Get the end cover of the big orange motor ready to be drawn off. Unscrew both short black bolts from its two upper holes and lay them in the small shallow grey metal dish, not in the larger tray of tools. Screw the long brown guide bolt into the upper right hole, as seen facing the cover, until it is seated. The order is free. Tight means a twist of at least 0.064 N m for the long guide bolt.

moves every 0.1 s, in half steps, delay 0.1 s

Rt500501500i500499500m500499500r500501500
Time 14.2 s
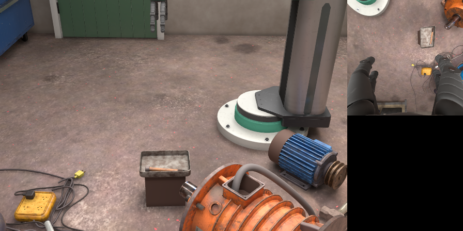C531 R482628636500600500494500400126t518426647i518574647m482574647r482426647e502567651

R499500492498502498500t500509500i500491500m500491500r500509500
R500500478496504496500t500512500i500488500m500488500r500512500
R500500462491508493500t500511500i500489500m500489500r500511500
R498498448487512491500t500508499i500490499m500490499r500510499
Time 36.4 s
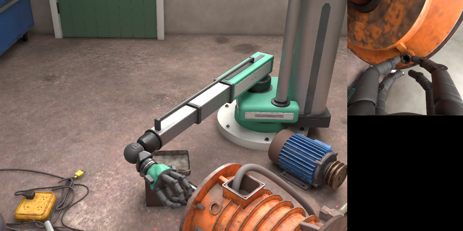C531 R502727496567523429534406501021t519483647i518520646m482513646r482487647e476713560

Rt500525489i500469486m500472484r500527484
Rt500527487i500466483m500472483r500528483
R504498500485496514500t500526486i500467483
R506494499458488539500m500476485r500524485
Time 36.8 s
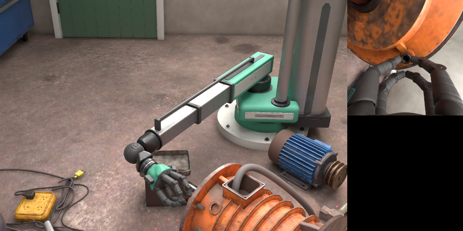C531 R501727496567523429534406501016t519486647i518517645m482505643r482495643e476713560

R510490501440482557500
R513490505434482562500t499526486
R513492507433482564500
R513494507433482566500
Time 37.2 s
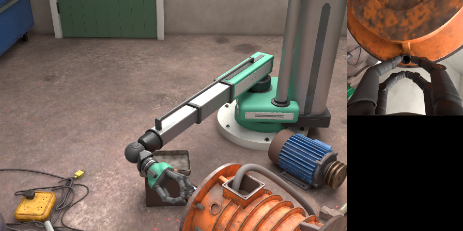C531 R503725497567519428561431539015t520486646i518517645m482505643r482495643e477713560

R513496507449486550500t499513495i500483494m500487494r500513494
R508500503475494525500t500499500i500499500m500499500r500501500
Rt500498500i500500499m500501500r500499500
Rt501497500i500501499m500502499r500498499
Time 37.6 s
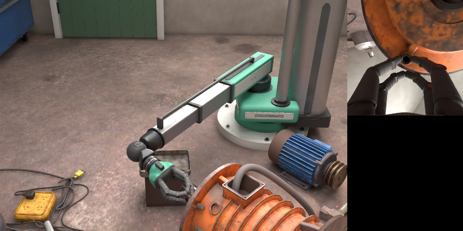C531 R504724498567518428574473562017t519486646i518519646m482506643r482494643e478713562

Rt500497500i500502499m500503499r500497499
Rt500494500i500506500m500509501r500491501
Rt499495500i500507501m500511503r500489503
Ri500504501m500512503r500489503
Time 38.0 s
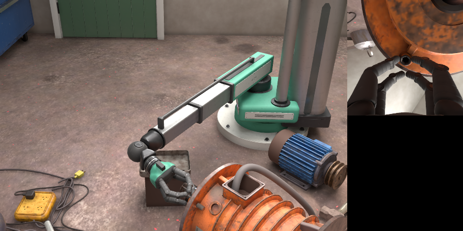C531 R505724498567518428574474562024t519481647i518522645m482509643r482490643e479713562

Ri500500501m500513504r500492502
R502500500i500496501m500513504
R500502498515504486500i500496500m500513504
R494504497540510461500m500514504
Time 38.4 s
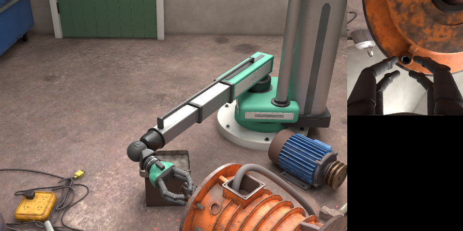C531 R504724498567518428574474562031t519478647i518525647m482516644r482479646e478713562

R489506495558514443500i500499500m500513504
R491508493564518439500m500508502
R493510493566520438500m500497499
R497512492566520438500m500493498
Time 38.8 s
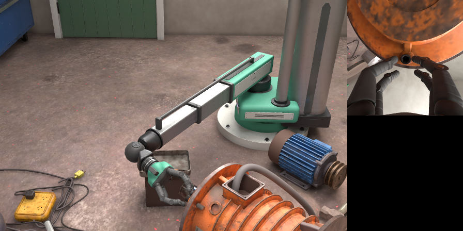C531 R502725497567520428560429537028t519478647i518522647m482529648r482479646e476713561

R499510494551514454500
R502506496524506477500
hold
Ri500502501
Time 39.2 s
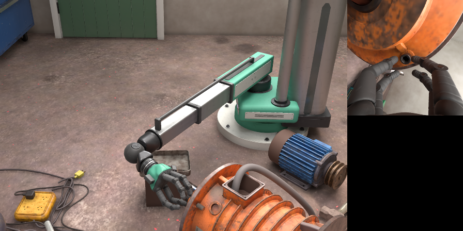C531 R502727496567523429534406502027t519478647i518521646m482523647r482479646e476713560

hold
hold
Ri500503501
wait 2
Rt500505500i500497501m500495500r500504501
hold
Rt500505500i500496501m500495500r500504500
Rt500505500i500502500m500495500r500506500
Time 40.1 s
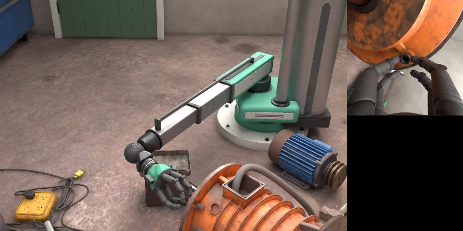C531 R502727496567523429533406501021t519482647i518519646m482519647r482481647e476713560

Rt499500500i500502500m500495500r500506500
Rt500499500m500495500
Rm500495500r500505500
Rt500506498i500496499m500494498r500506497
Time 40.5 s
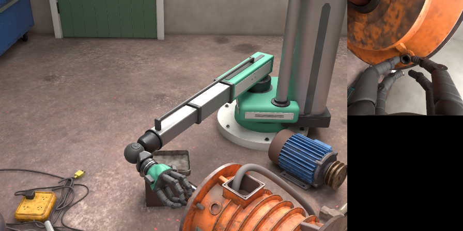C531 R502727496567523429533406501022t518482647i518520646m482514647r482487647e476713560

Rt500516494i500482494m500483492r500519491
Rt500524489i500470486m500473484r500528483
R502498500483496514500t500525488i500467483m500473483r500527483
R504492500458488539500i500467483m500474484
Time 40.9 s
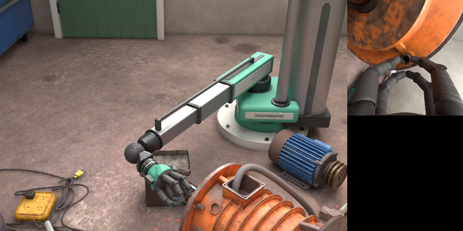C531 R502727496567523429535406503017t519485646i518518645m482506643r482496643e476713559

R506490501440482555500
R509490505434482562500
R511492507434482562500
R511494509435482564500
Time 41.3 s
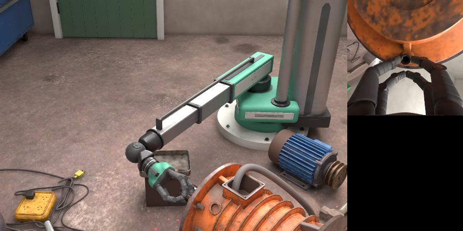C531 R503724497567519428565439544016t519486646i518518645m482506643r482496643e477713560

R509496507449486550500t500512495i500482493m500486493r500513493
R505500506476494523500t500499500i500499500m500499500r500501500
Rt500498500i500501500m500501500r500499500
Rt500497500i500502500m500503500r500498500
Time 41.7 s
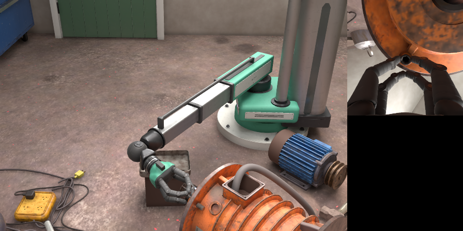C531 R504724498567518428574474562019t519484646i518519646m482507644r482495644e478713562

Rt500497500i500503500m500503500r500497500
R500500500t500495500i500505500m500509501r500490501
Ri500506500m500512502r500488502
Ri500502500m500515503r500488502
Rt499499500i500499500m500515503r500492502
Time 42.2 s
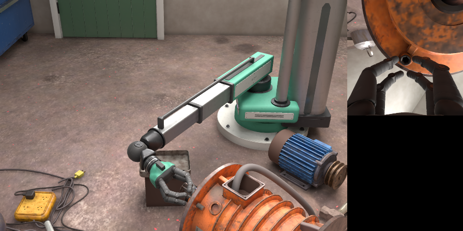C531 R504724498567518428574474562029t519479646i518524646m482512644r482487644e478713562

Ri500497500m500514503
R500502498515504486500m500514503r500497501
R494504497540510461500m500513503
R491506493558516443500m500511503
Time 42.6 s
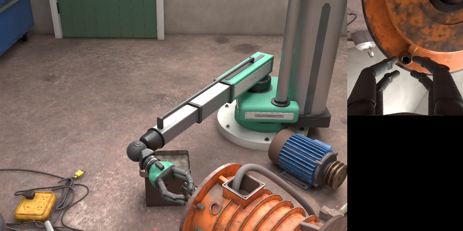C531 R504724498567518428573468560029t518478646i518523646m482521645r482479646e478713562

R491508491566518438500
R493510493566518438500m500496500
R495512492566518438500m500492499
R499510494551516454500t500504500i500496500m500493499r500505500
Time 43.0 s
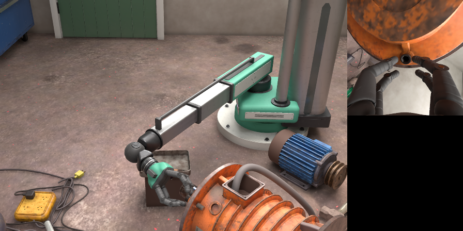C531 R502726497567521428552418525028t518478646i518523646m482531648r482478647e476713561

R500506496524508477500m500493499
Ri500497501m500494500r500505500
R502502498500500500500t500504501i500502501m500494500r500505500
Rt500502500m500495500r500505500
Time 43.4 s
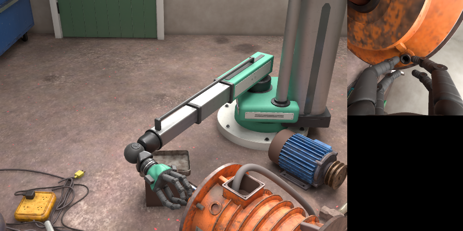C531 R502727496567523429533406501022t518481646i518520646m482522647r482482647e476713560

Rt500499500m500494500r500505500
Rm500494500r500505500
Rm500494500
Rt500501500i500501501m500497500r500501500
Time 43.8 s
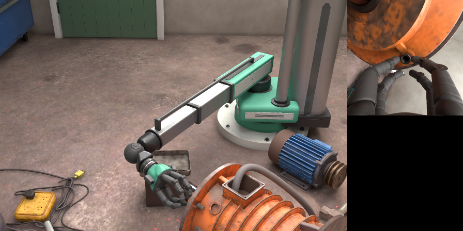C531 R502727496567523429533406501023t518481647i518520646m482515647r482488647e476713560

Rt500510496i500488496m500488494r500512494
Rt500519492i500475490m500476487r500524487
Rt500524488i500466483m500469481r500531480
R502498500483496514500i500468484m500474484r500526484
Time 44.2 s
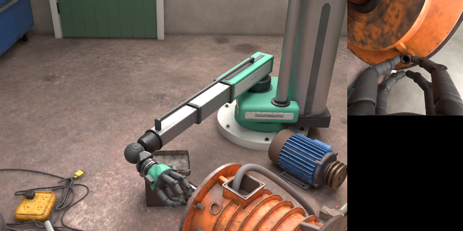C531 R502727496567523429534406501019t518484646i518518645m482507644r482495644e476713559

R504494502458488539500t500523489i500468484r500526484
R506490503440482555500
R509490505434482562500
R509492507435482564500
